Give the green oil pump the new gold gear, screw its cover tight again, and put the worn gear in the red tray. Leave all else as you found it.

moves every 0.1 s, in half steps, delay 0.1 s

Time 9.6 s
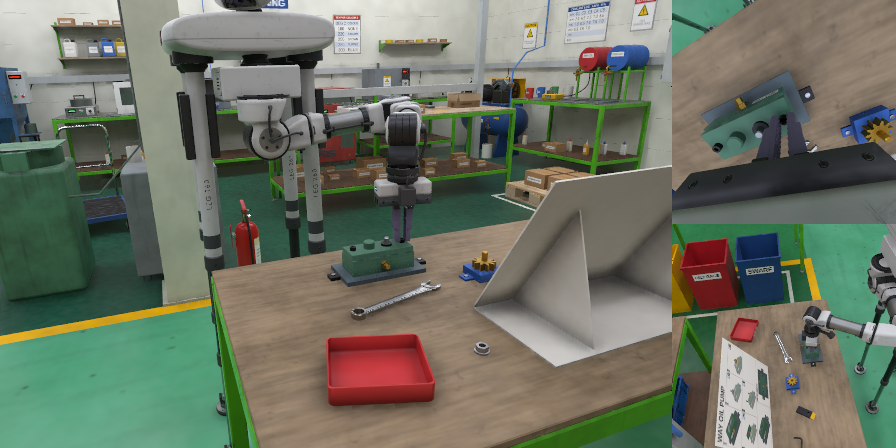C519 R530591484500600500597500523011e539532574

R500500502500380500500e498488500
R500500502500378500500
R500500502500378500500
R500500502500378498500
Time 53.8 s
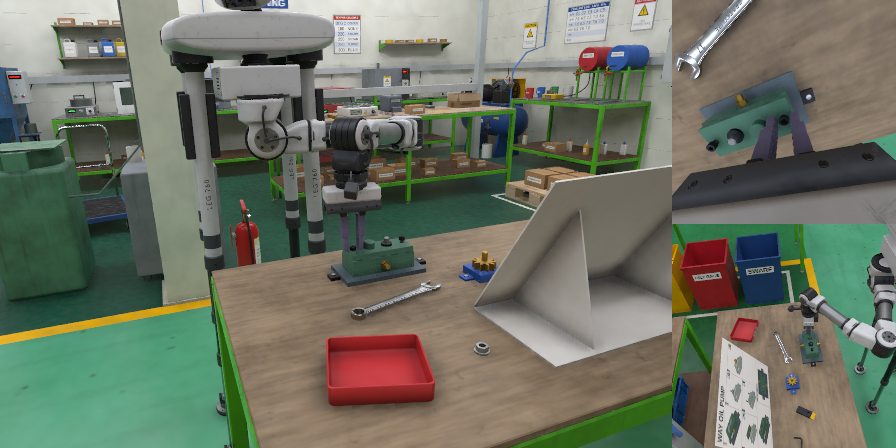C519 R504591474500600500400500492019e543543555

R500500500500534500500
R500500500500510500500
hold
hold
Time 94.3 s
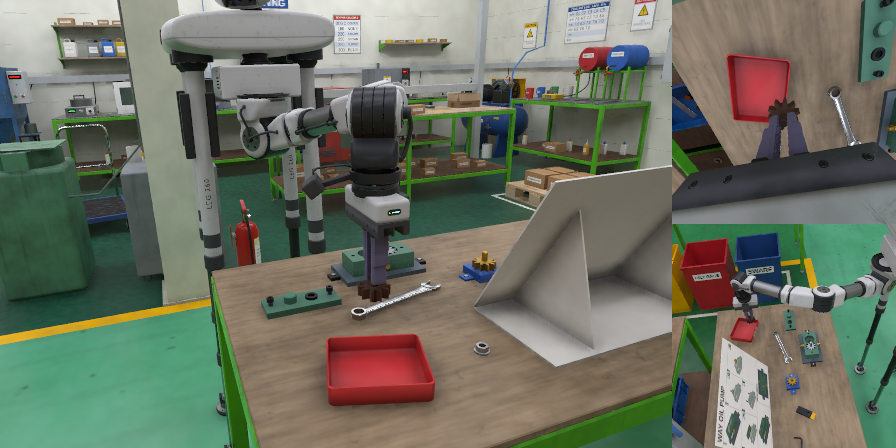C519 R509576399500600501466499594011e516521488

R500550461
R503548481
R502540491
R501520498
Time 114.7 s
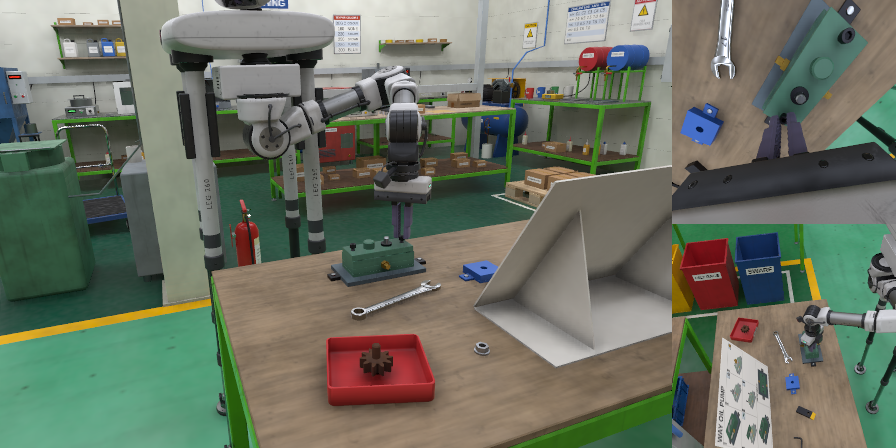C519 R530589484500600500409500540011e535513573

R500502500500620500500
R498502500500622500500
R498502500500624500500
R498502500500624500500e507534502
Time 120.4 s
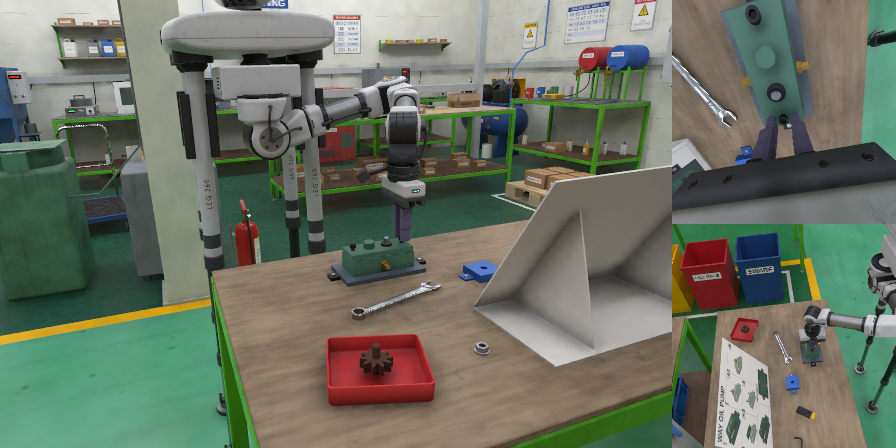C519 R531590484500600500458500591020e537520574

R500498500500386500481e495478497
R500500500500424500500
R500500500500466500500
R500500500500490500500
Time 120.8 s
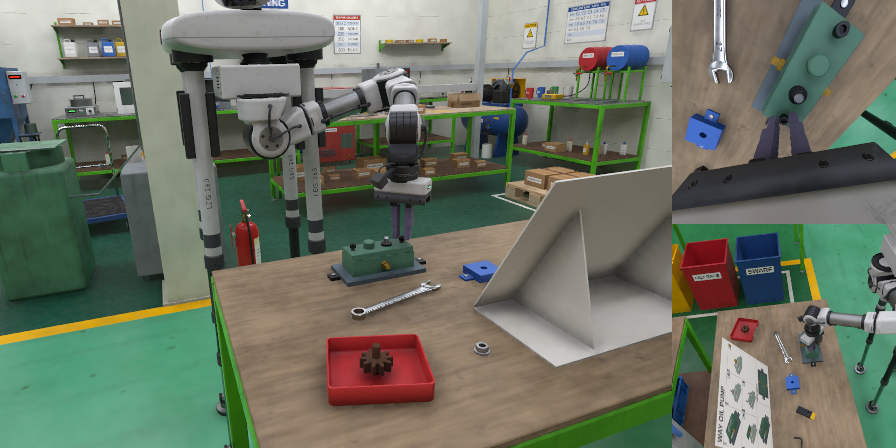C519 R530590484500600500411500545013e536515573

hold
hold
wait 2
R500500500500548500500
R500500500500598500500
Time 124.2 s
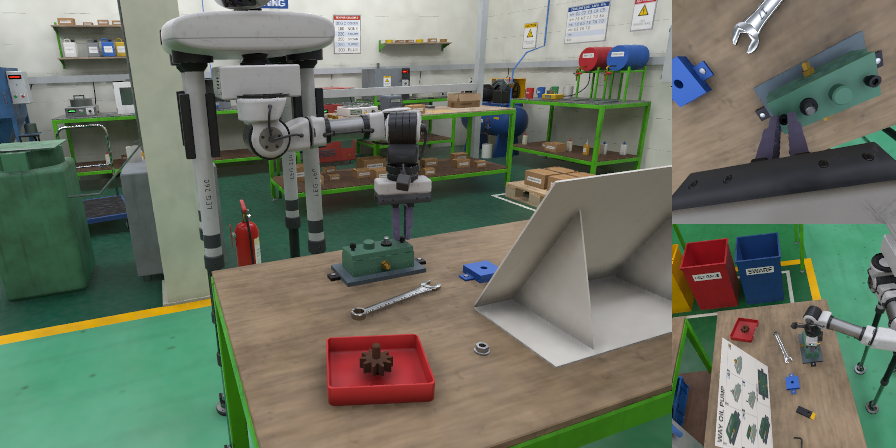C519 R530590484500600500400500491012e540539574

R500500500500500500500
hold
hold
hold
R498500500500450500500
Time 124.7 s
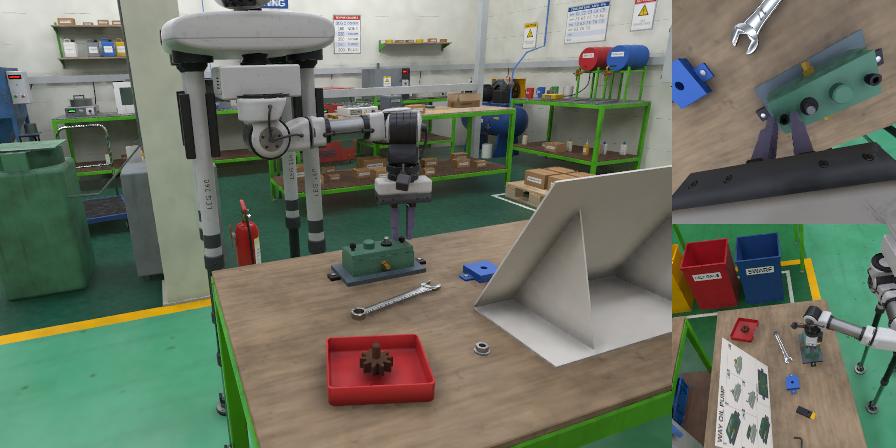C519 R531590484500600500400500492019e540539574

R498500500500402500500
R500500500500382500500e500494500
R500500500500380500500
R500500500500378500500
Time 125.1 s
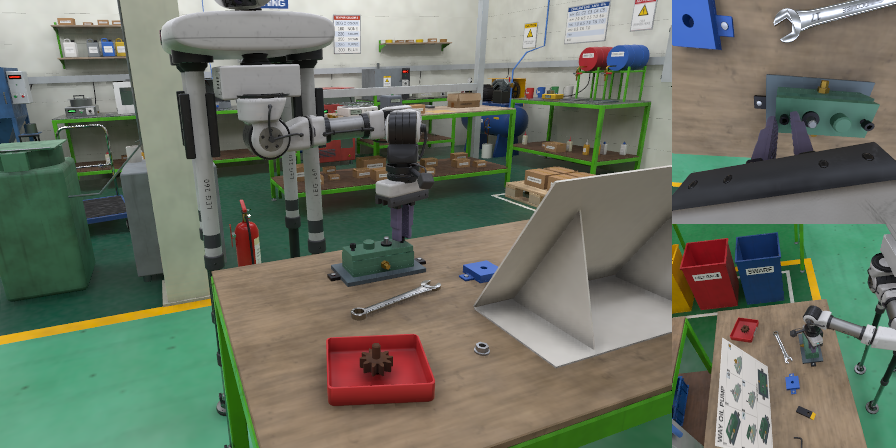C519 R530590484500600500427500432019e540538574

R500500500500378500500
R500500500500380500500
R500500500500380500500
R500500500498378500500e499496502
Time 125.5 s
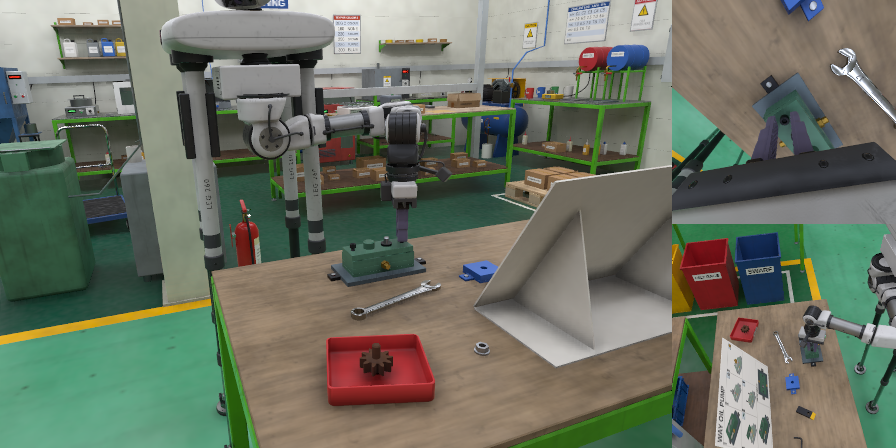C519 R530590484500600501506501400019e540535574

R500500500498378500500
R500500500500380500500
R500500500500380500500
R500500500500378500500
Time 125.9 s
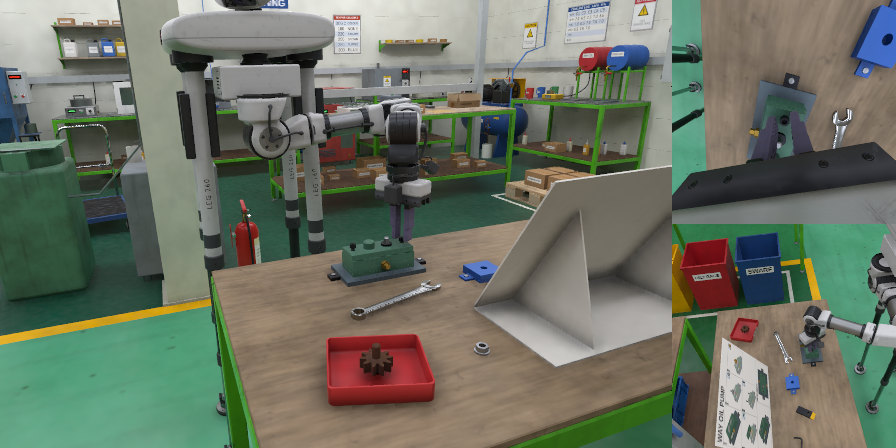C519 R530590484500600500581500441019e539533574

R500500500500378500500
R500500500500380498500
R500500500500380498500
R500500500500378500500
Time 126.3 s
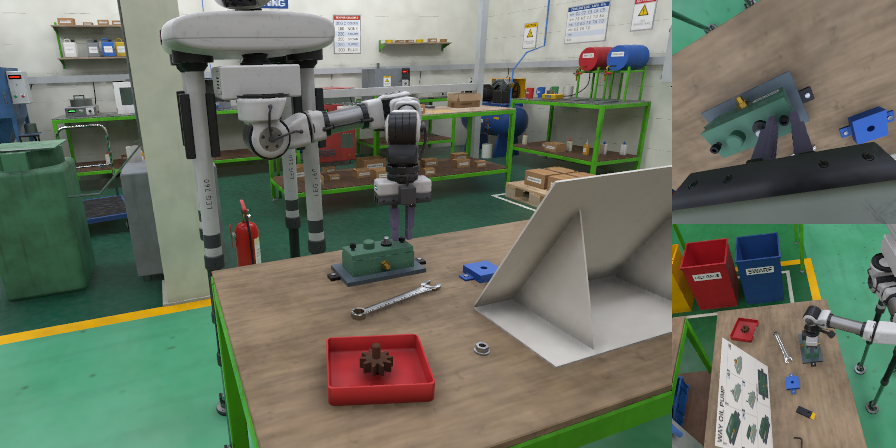C519 R530590484500600500597500525019e539529574

R500500500498378500500e498490499
R500500500498380500500
R500500500500380500500
R500500500500378500500
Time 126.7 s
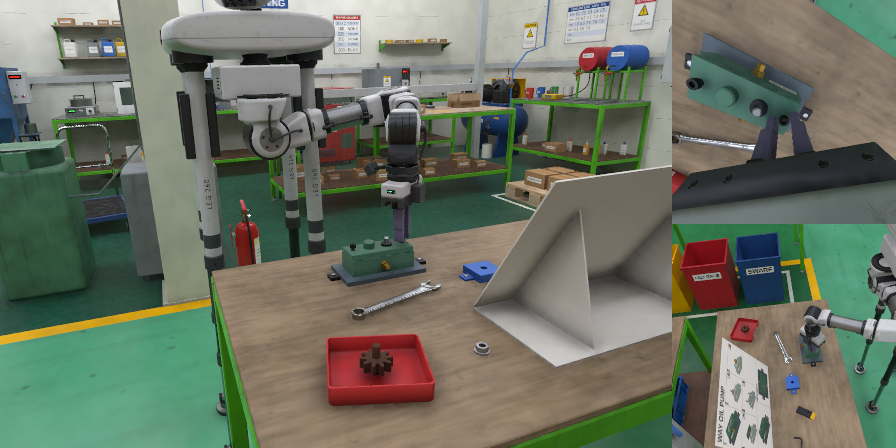C519 R530590484500600500543500590019e538526574

R500500500500378500500
R500498500500380500500
R500500500500380500500
R500500500500378500500e495478497
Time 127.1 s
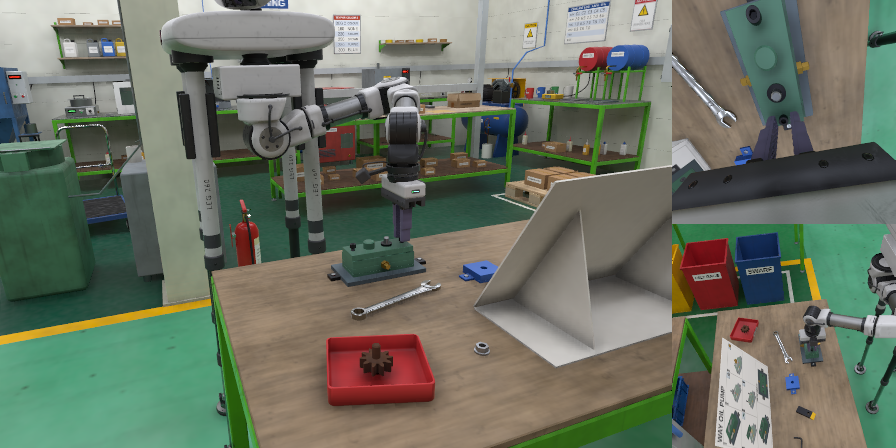C519 R530590484500600500457500590019e537520574

R500500500500386500481
R500500500500424500500
R500500500500466500500
R500500500500490500500
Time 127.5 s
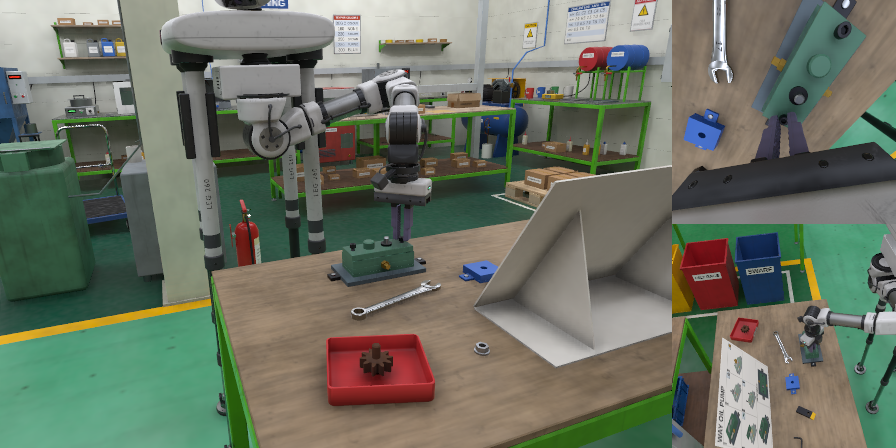C519 R530590484500600500410500544011e536516573

hold
hold
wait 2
R500500500500550500500
R500500500500598500500
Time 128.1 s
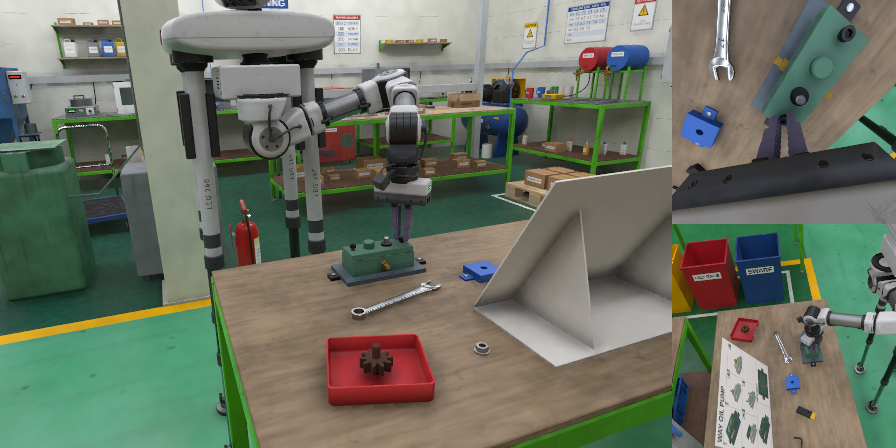C519 R530590484500600500409500542011e536515573

R500500500500620500500
R500500500500620500500e507530502
R500500500500620500500
R500500500500620500500
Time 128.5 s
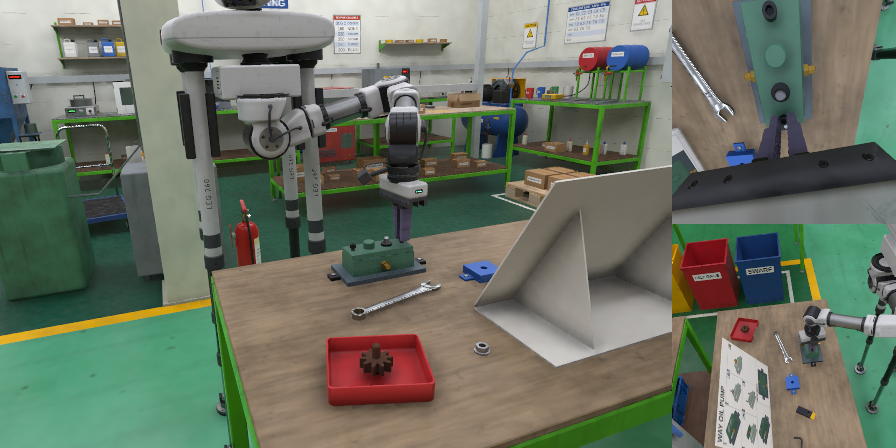C519 R530590484500600500466500594011e537520573

R498500500500622500500
R499500502500622500500
R499500502500622500500
R499500502502620500500e504526501
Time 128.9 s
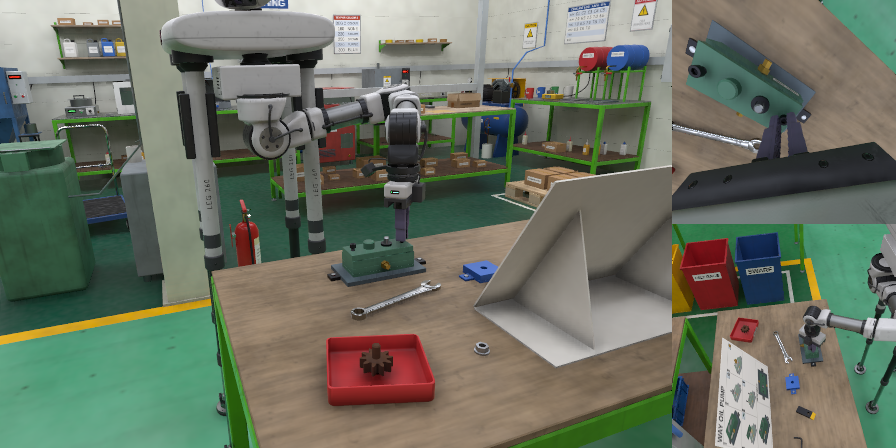C519 R530590484500600500551500586011e538525574

R500500502502620500500
R500500502500622500500
R500500502500622500500
R500500502502620500500
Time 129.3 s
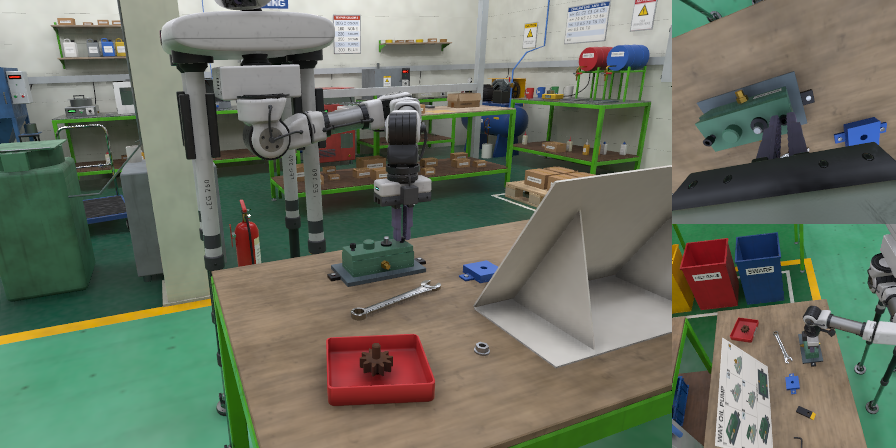C519 R530590484500600500599500516011e539530574

R500500502502620500500
R500500502502622500500
R500500502502622500500
R500500502502620500500
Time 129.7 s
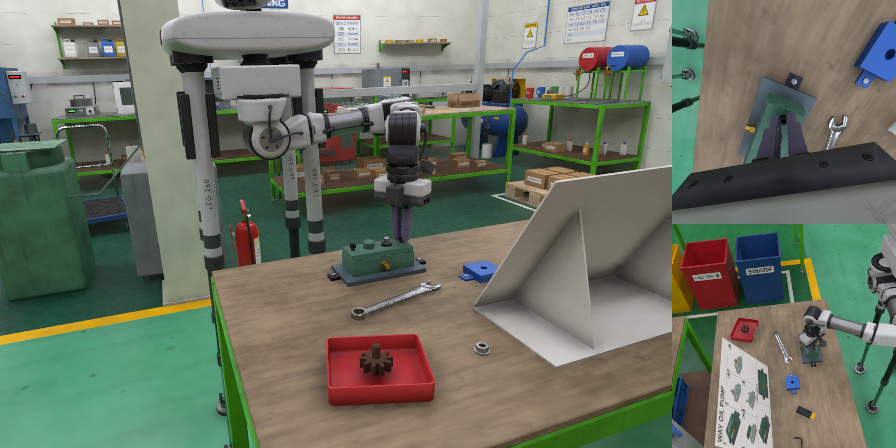C519 R530590484500600500575500434011e539533574

R500500502502620500500
R500500502502622500500e502516500
R500500502502622500500
R500500502502620500500
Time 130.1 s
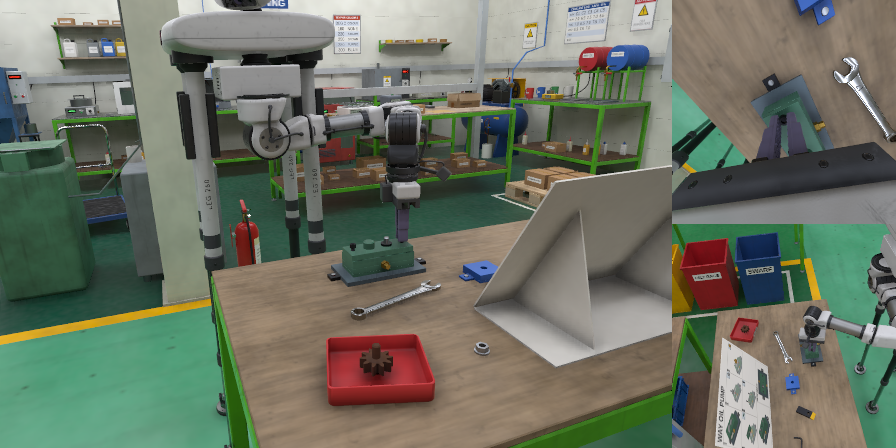C519 R530590484500600500497500400011e539536574

R500500502500620500500
R500500502500622500500
R500500502501622498500
R500500500501614498510
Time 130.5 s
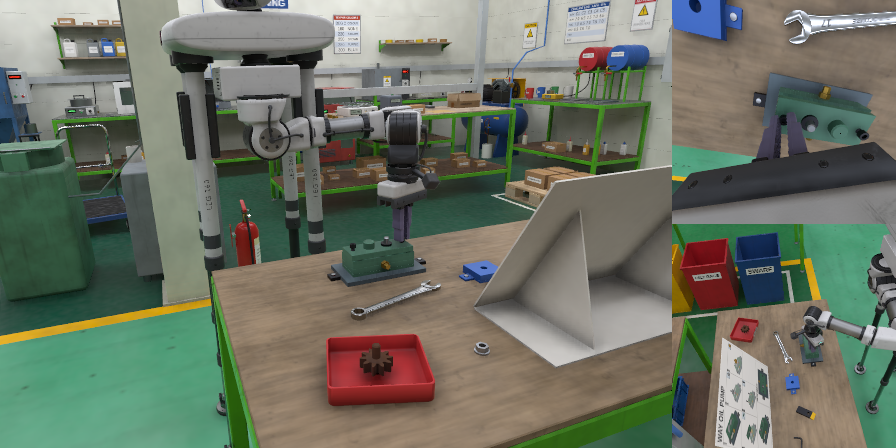C519 R530590484499600500421499439011e540538574

R500500500500576500509
R500500500500534500500
hold
R500500500500502500500
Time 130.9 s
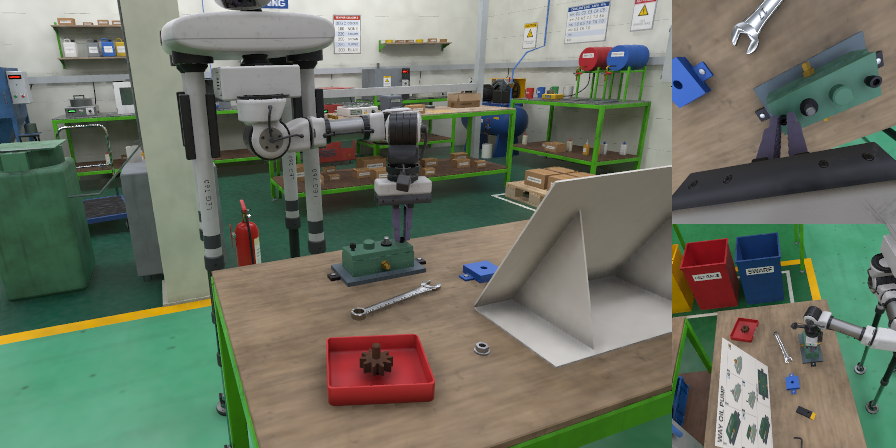C519 R530590484500600500400500491014e540539574

hold
hold
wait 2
R500500500500452500500
R500498500500402500500e500494500
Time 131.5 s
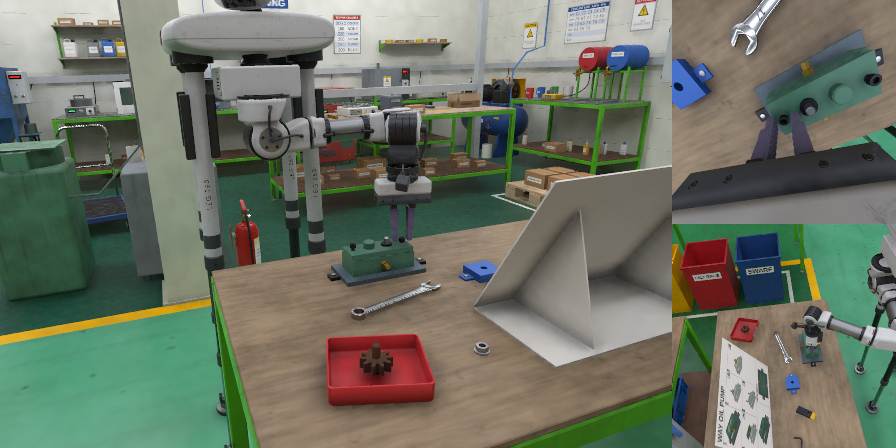C519 R530590484500600500400500492020e540539574

R500498502500380500500
R500500500500380500500
R500502500500380500500
R500500500500378500500
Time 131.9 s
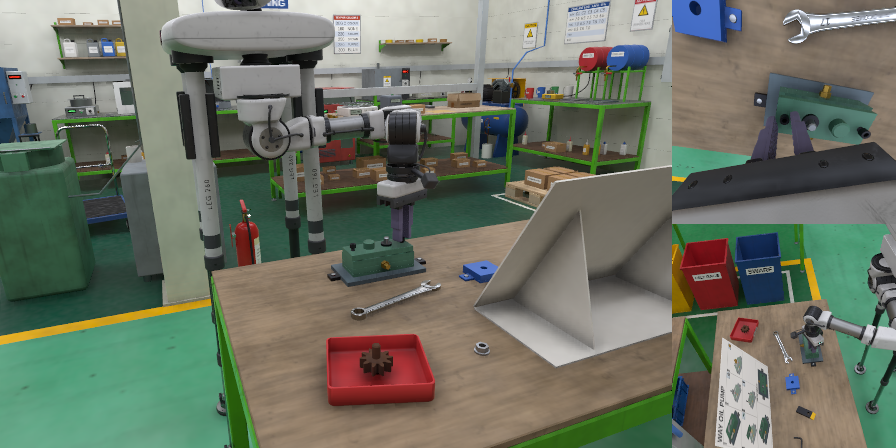C519 R530590484500600500435500424020e540537574

R500500500500378500500e500494500
R500500500500378500500
R500500500498380500500
R500500500498380500500
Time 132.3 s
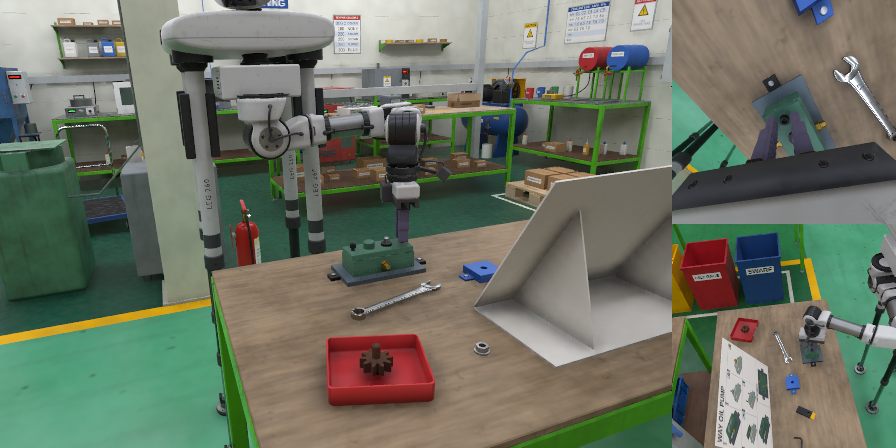C519 R530590484500600500517500401020e540535574

R500500500500378500500
R500500500500378500500
R500500500500380500500
R500500502500380500500e499490502
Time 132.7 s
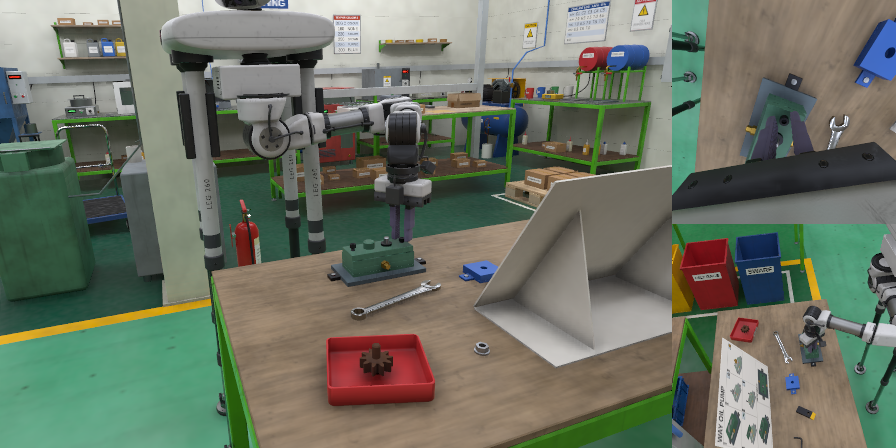C519 R530590484500600500587500450020e539532574

R500500500500378500500
R500500500498378500500
R500498500500380498500
R500498500500380500500
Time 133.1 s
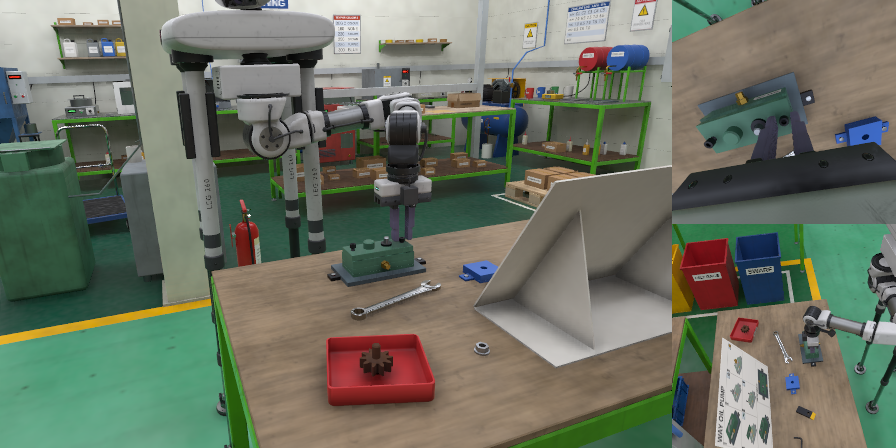C519 R530590484500600500594500535020e539529574

R500500498500380500500
R500502500500378500500
R500500500500378498500e497484497
R500498500500378500500
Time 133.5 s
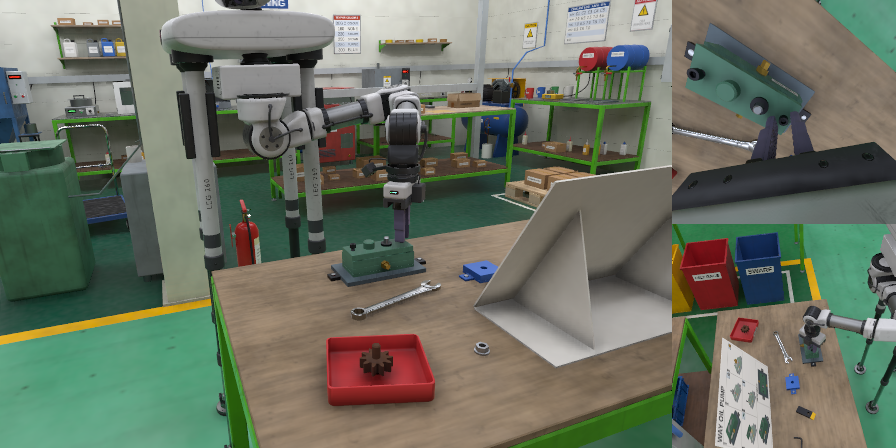C519 R530590484500600500533500595020e538524574

R500500500498380500500
R500500500500380500500
R500500500500380500500
R500500500500386500481
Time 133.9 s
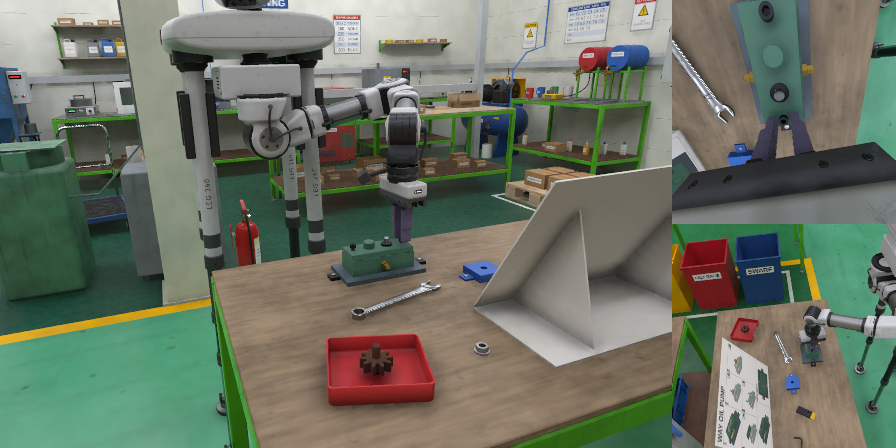C519 R530590484500600500448500585020e537520574

R500500502500424500500
R500500500500466500500
R500500500500490500500
hold
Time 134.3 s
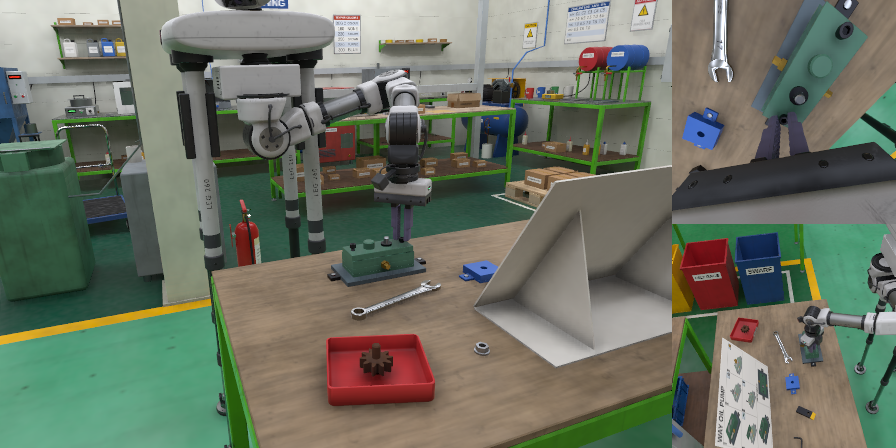C519 R530590484500600500410500544012e536516573

hold
hold
hold
R500500500500548500500
R500500500500598500500e507528502
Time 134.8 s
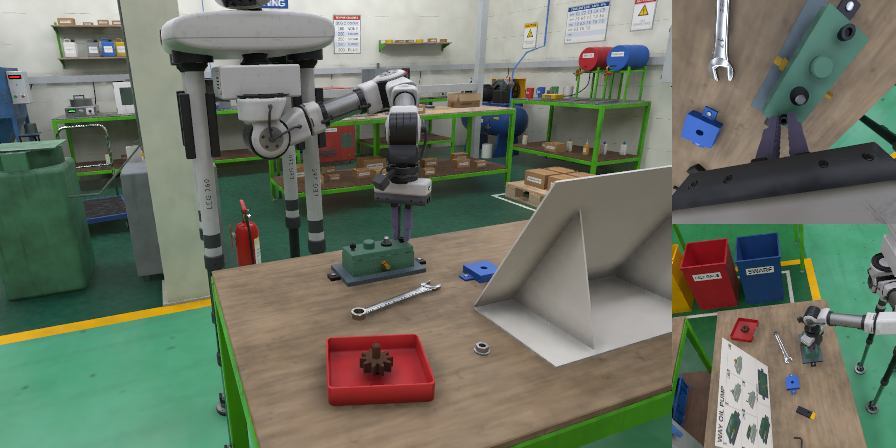C519 R530590484500600500411500546012e536516573

R500500500500620500500
R500500500500620500500
R498500500500620500500
R498500500500622500500
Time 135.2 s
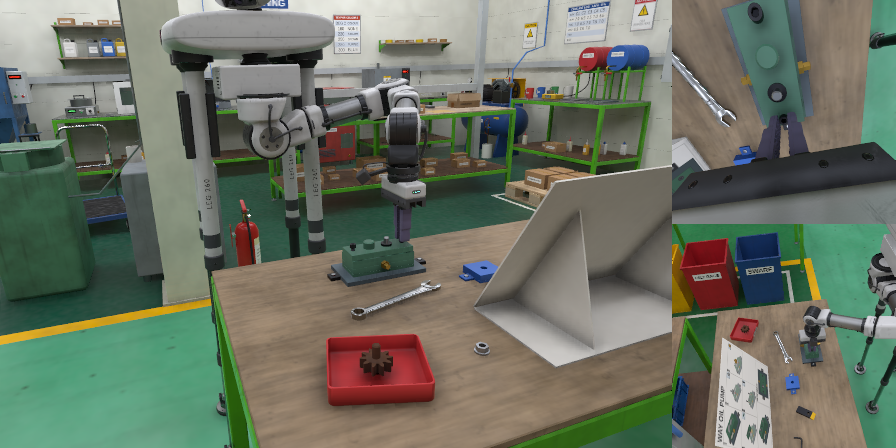C519 R531590484500600500476500597012e537521574

R498500500500622500500e504526501
R499500502502620500500
R499500502502620500500
R499500502502622500500
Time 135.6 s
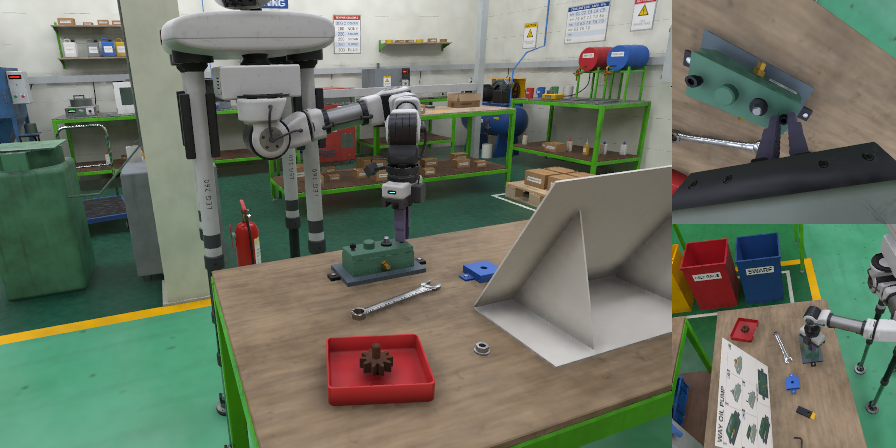C519 R531590484500600500560500580012e538526574

R499500502502622500500
R499500502502620500500e503522497
R499500502502620500500
R501500504502622500500
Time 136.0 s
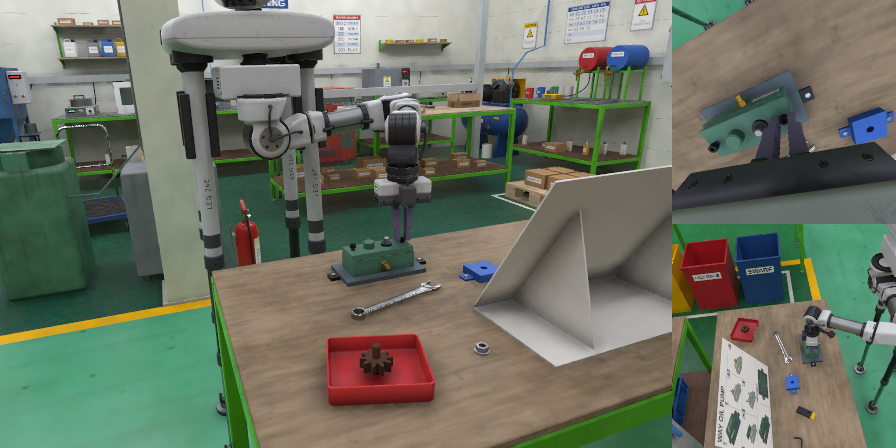C519 R530590483500600499600500505012e539530574

R501500504502622500500
R501500504502620500500
R500500502502620500500
R500500502502620500500
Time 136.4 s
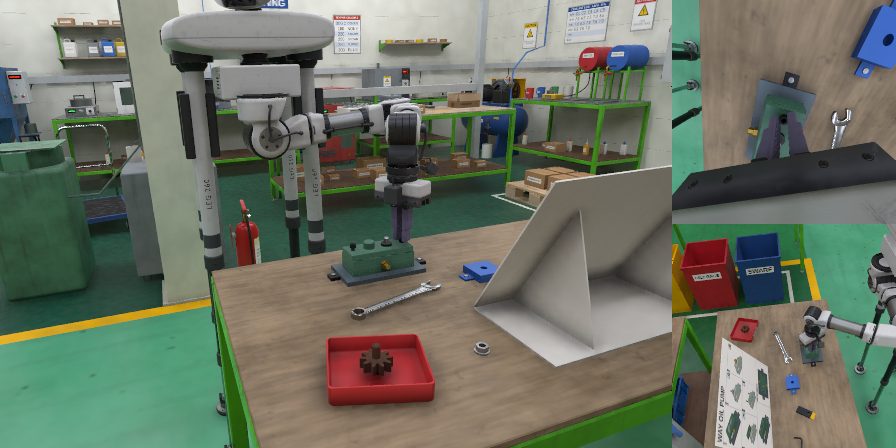C519 R530590483500600499567500426012e539533574

R500500502502622500500e502514500
R502500501502622500500
R502500501502620500500
R502500501501620498500
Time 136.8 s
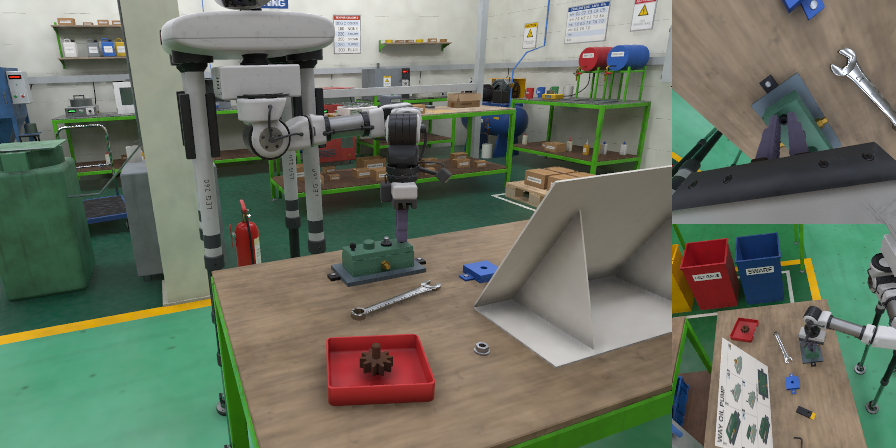C519 R530591484499600500486500401012e540536574

R502500501500620498500
R502500501500622500500
R502500501502622500500e501514498
R500500500502614500510
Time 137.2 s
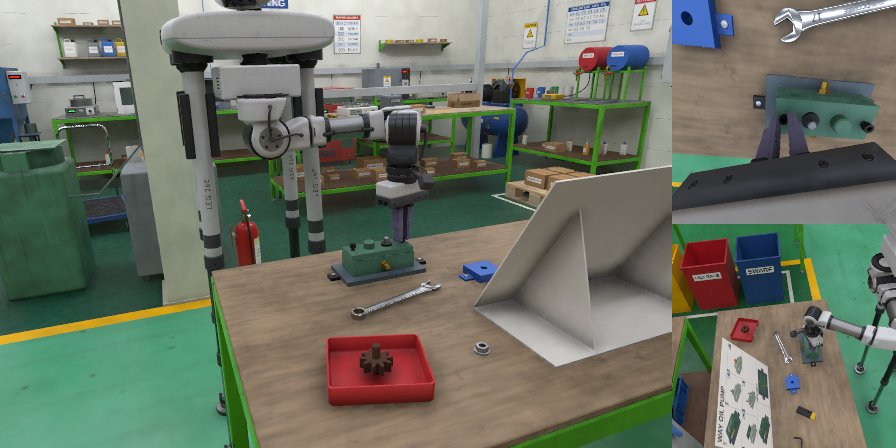C519 R530591484500600500414500448012e540538574

R500500500500576500507
R500500500500534500500
hold
hold
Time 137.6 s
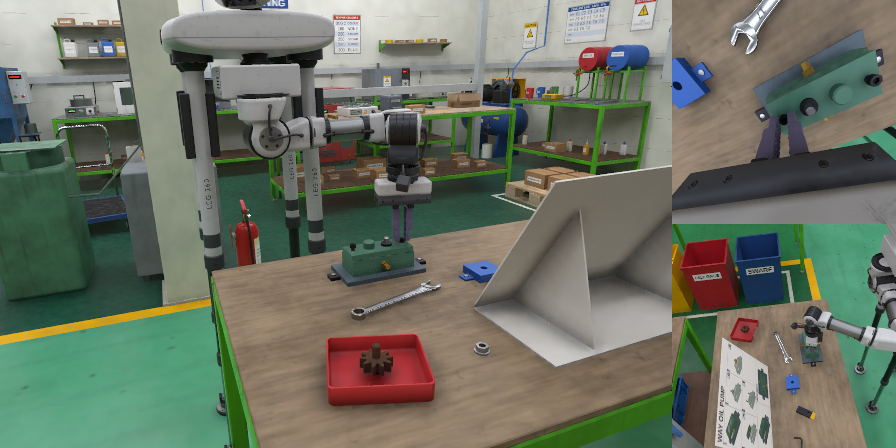C519 R530591484499600500400499492012e540540574

hold
hold
hold
hold
R500500500500452498500
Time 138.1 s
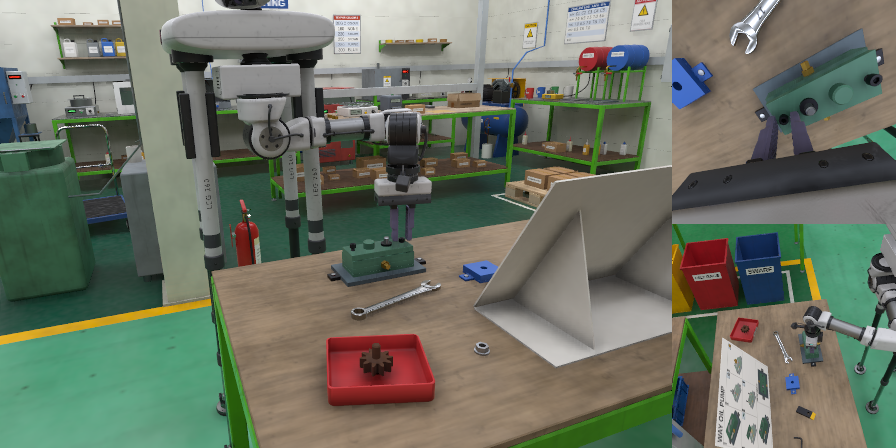C519 R530591484500600500400500491019e540540574

R500500500500404498500
R500500500500382500500
R500500500498380500500
R500500500498378500500
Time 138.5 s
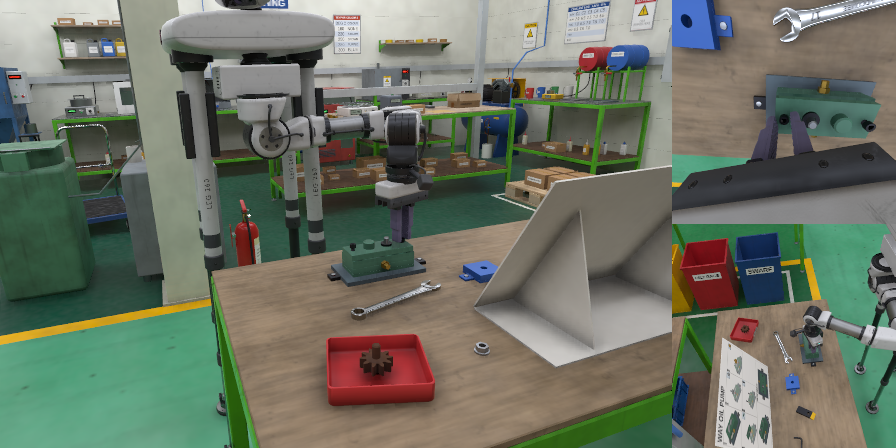C519 R530591484500600500426500432019e540538574

R500500500500378500500
R500500500500378502500e500496500
R500500500500380500500
R500500500500380500500
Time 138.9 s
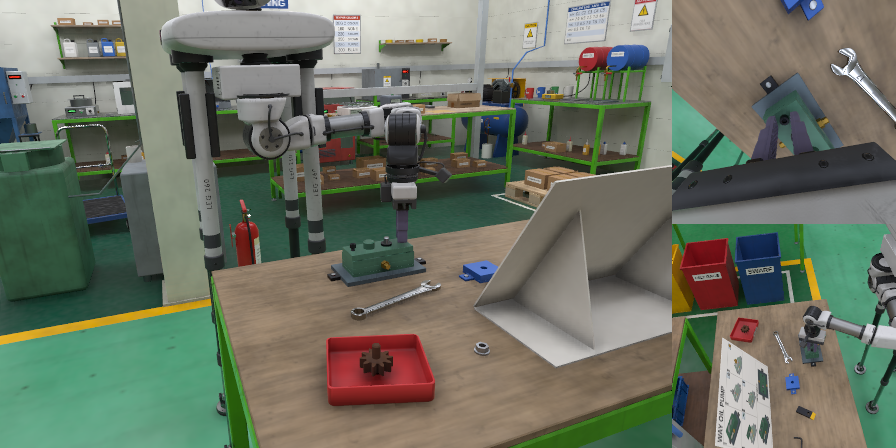C519 R530591484500600500506500400019e540536574

R500500500498380500500
R500500500498378500500
R500500500500378500500
R500500500500378500500
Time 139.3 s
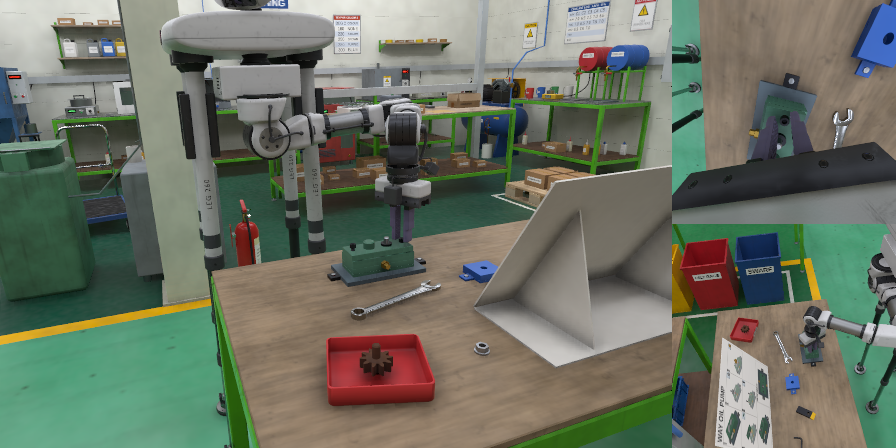C519 R530591484500600500581500441019e539533574

R500500500500380500500e499488502
R500498500500380500500
R500500500500380500500
R500500500500378498500
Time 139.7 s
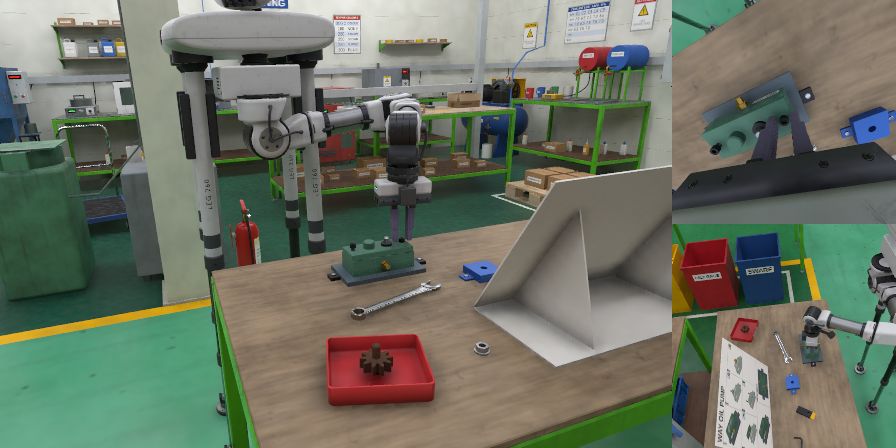C519 R530590484500600500597500524019e539530574

R500500500500378498500e498486500
R500500500498380500500
R500500500498380500500
R500500500500378500500
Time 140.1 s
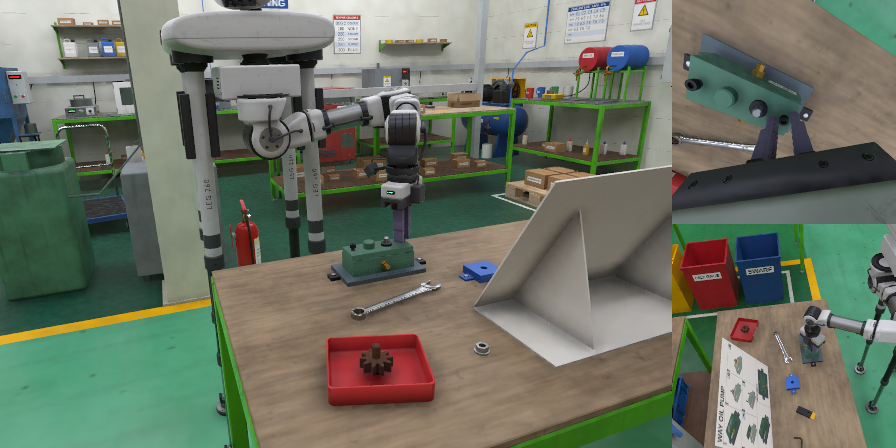C519 R530591484500600500543500590019e538527574

R500500500500378500500
R500500500500380500500
R500500500500380500500e496480501
R500500500500380500500
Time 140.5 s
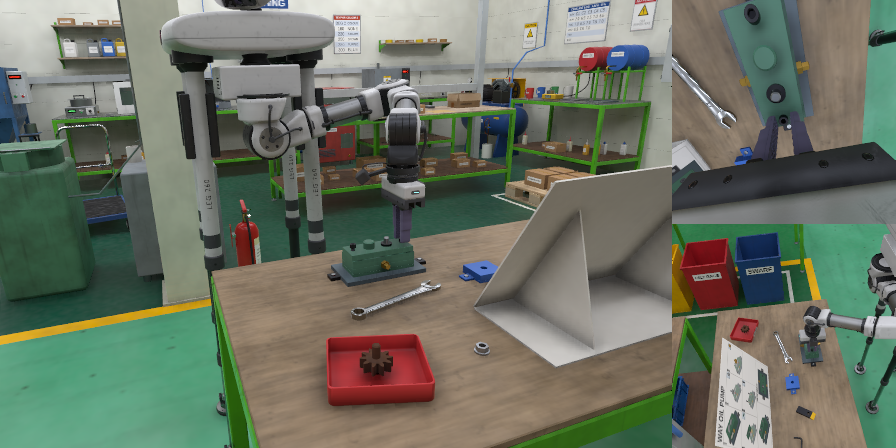C519 R530591484500600500458500591019e537521574

R502500500500386500481
R500498500500424500500
R500500500500466500500
R500500500500490500500
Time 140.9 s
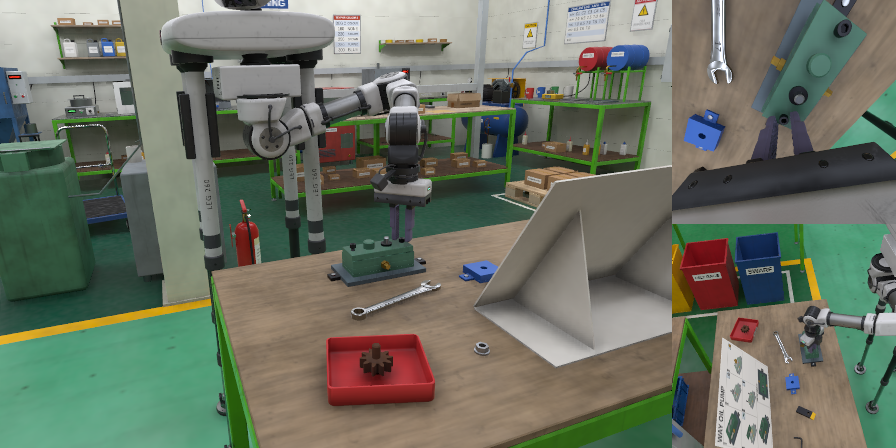C519 R530590484500600500411500545016e536517573

hold
hold
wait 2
R500500500500550500500
R500500500500598500500
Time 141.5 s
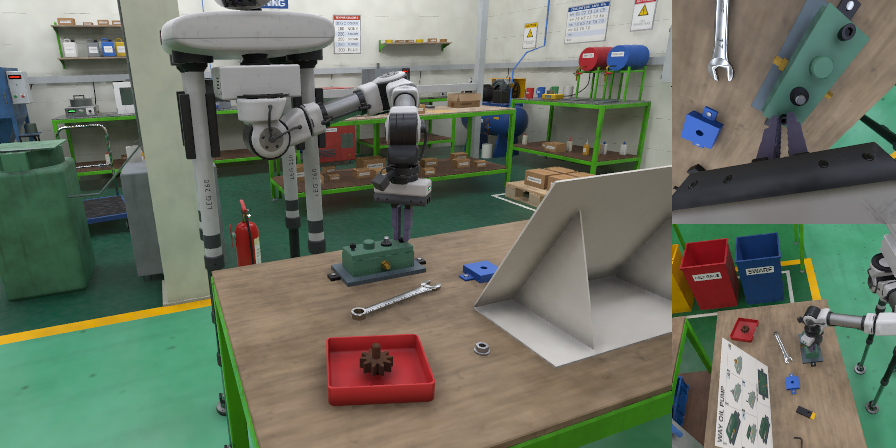C519 R530591484500600500410500543011e536517573

R500500500500618500500e507532504
R500500500500620500500
R500500500500622500500
R500500500500622500500
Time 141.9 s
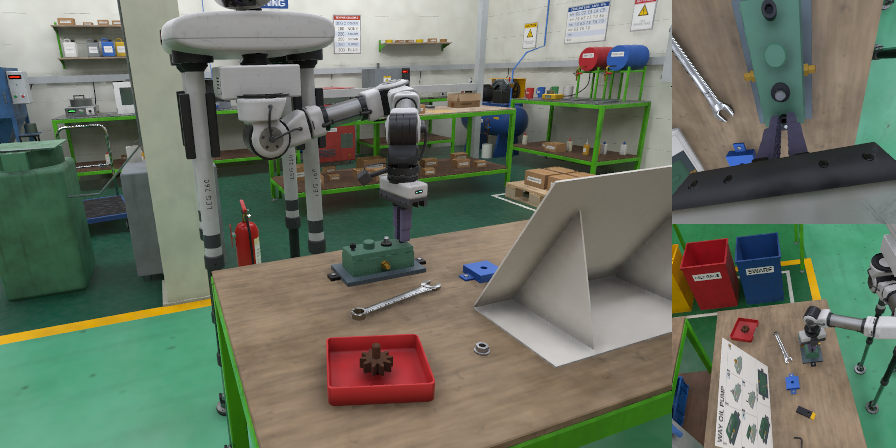C519 R531591484500600500466500594011e538522574

R498500500500620500500
R499500502502620500500
R499500502502622500500
R499500502502622500500e504524499
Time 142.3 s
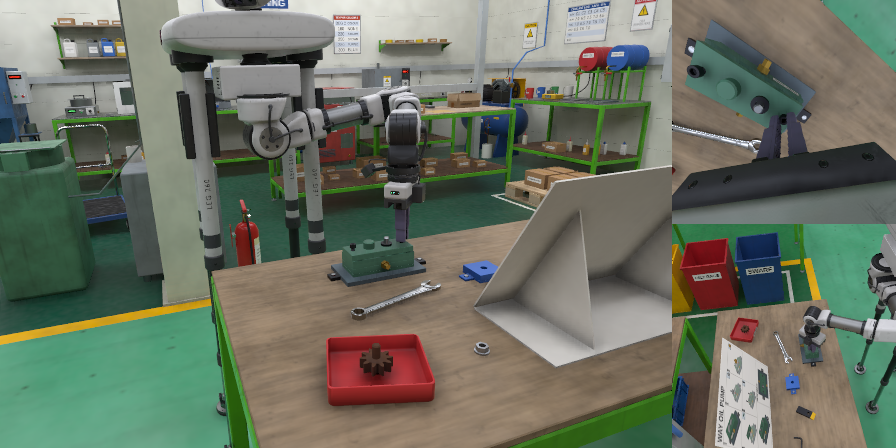C519 R531591484500600500551500586011e538526574

R500500502502620500500
R500500502502620500500
R500500502502622500500
R500500502502622500500
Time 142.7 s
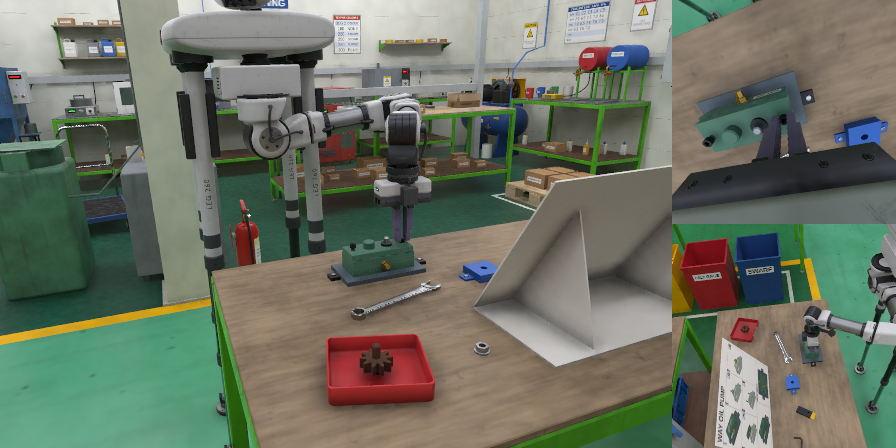C519 R530591483500600499599500515011e539530574

R500500502502620500500
R500500502502620500500
R500500502502620500500
R500500502502622500500e502518501
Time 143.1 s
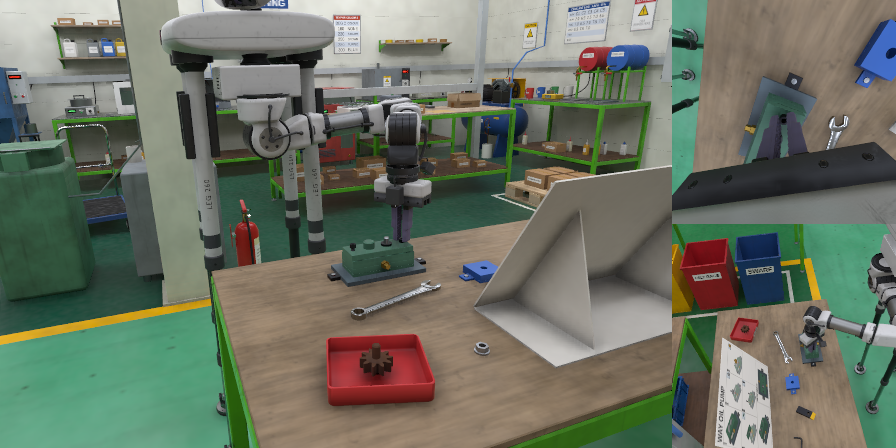C519 R530591484500600500575500434011e539533574

R500500502502622500500
R502500501502620500500
R502500501500620500500
R502500501500622500500
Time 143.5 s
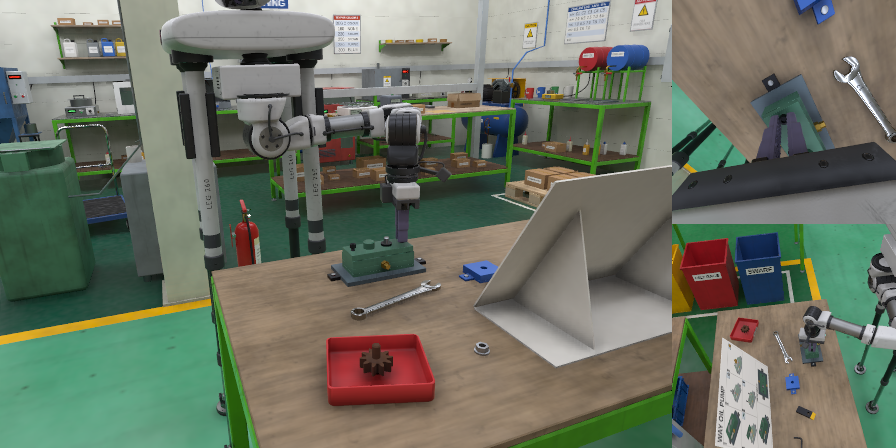C519 R530591484500600500496500400011e540536574

R502500501500622500500
R502502501500620498500
R502502500500620498500
R502502500500614500510e501514496
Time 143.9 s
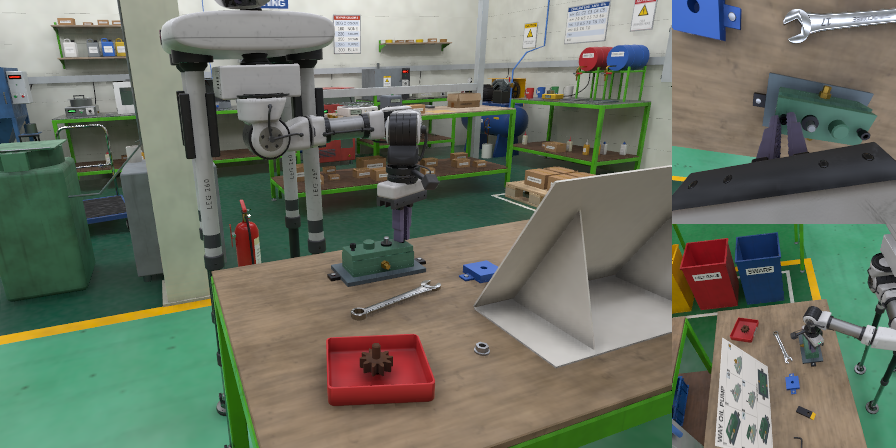C519 R530591484500600500421500439011e540538574

R502500500502576500509
R500500500500534498500
R500500500500510498500
hold
